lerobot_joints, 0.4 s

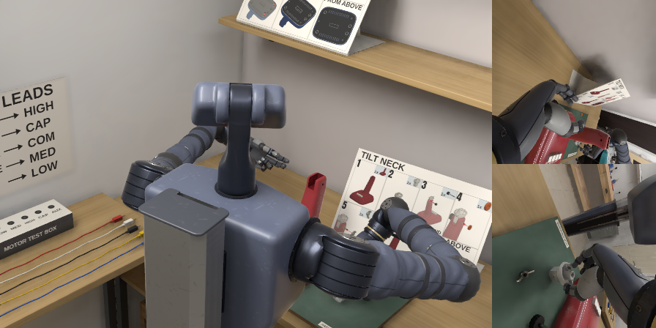R joints 63 31 -76 81 -69 98 37, 443 -91 78, -3 46 -89, -100 -7 0, 23, tips 15 21 124, 15 73 125, 6 44 74, -10 40 66, -21 39 60. L joints 61 32 -31 38 107 -84 45, 678 244 224, -19 -98 1, -69 14 71, 42, tips 15 -18 124, 23 -75 125, 6 -75 125, -10 -40 66, -22 -39 60. Torso joints 653. Base. Camera -828 -550 1110, 75 46 -47, 54 -84 5
{"right_j1.pos": 63.0, "right_j2.pos": 30.9, "right_j3.pos": -75.6, "right_j4.pos": 81.4, "right_j5.pos": -69.2, "right_j6.pos": 97.6, "right_j7.pos": 36.6, "right_grip.pos": 23, "right_thumb_x.pos": 15.3, "right_thumb_y.pos": 20.8, "right_thumb_z.pos": 124.2, "right_index_x.pos": 15.1, "right_index_y.pos": 73.1, "right_index_z.pos": 125.4, "right_middle_x.pos": 6.2, "right_middle_y.pos": 43.5, "right_middle_z.pos": 74.0, "right_ring_x.pos": -9.8, "right_ring_y.pos": 40.1, "right_ring_z.pos": 65.9, "right_little_x.pos": -21.3, "right_little_y.pos": 39.0, "right_little_z.pos": 59.6, "left_j1.pos": 60.7, "left_j2.pos": 32.1, "left_j3.pos": -31.4, "left_j4.pos": 37.8, "left_j5.pos": 106.9, "left_j6.pos": -83.6, "left_j7.pos": 45.2, "left_grip.pos": 44, "left_thumb_x.pos": 15.2, "left_thumb_y.pos": -18.2, "left_thumb_z.pos": 124.5, "left_index_x.pos": 23.4, "left_index_y.pos": -75.1, "left_index_z.pos": 125.1, "left_middle_x.pos": 6.1, "left_middle_y.pos": -75.2, "left_middle_z.pos": 125.3, "left_ring_x.pos": -9.9, "left_ring_y.pos": -40.1, "left_ring_z.pos": 65.9, "left_little_x.pos": -21.6, "left_little_y.pos": -39.0, "left_little_z.pos": 59.9, "t1.pos": 653.2, "forward.pos": 0.0, "left.pos": 0.0, "turn_left.pos": 0.0}

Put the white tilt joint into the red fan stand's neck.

{"right_j1.pos": 63.1, "right_j2.pos": 30.6, "right_j3.pos": -75.7, "right_j4.pos": 81.2, "right_j5.pos": -69.3, "right_j6.pos": 97.9, "right_j7.pos": 36.1, "right_grip.pos": 15, "right_thumb_x.pos": 15.3, "right_thumb_y.pos": 26.8, "right_thumb_z.pos": 124.2, "right_index_x.pos": 15.1, "right_index_y.pos": 68.1, "right_index_z.pos": 125.4, "right_middle_x.pos": 6.2, "right_middle_y.pos": 43.5, "right_middle_z.pos": 74.0, "right_ring_x.pos": -9.8, "right_ring_y.pos": 40.1, "right_ring_z.pos": 66.0, "right_little_x.pos": -20.4, "right_little_y.pos": 38.9, "right_little_z.pos": 59.7, "left_j1.pos": 60.7, "left_j2.pos": 32.1, "left_j3.pos": -31.4, "left_j4.pos": 37.8, "left_j5.pos": 106.9, "left_j6.pos": -83.6, "left_j7.pos": 45.2, "left_grip.pos": 44, "left_thumb_x.pos": 15.3, "left_thumb_y.pos": -18.0, "left_thumb_z.pos": 124.5, "left_index_x.pos": 23.3, "left_index_y.pos": -75.2, "left_index_z.pos": 125.1, "left_middle_x.pos": 5.9, "left_middle_y.pos": -75.8, "left_middle_z.pos": 124.9, "left_ring_x.pos": -10.7, "left_ring_y.pos": -40.2, "left_ring_z.pos": 66.3, "left_little_x.pos": -21.4, "left_little_y.pos": -39.1, "left_little_z.pos": 59.9, "t1.pos": 653.2, "forward.pos": 0.0, "left.pos": 0.0, "turn_left.pos": 0.0}
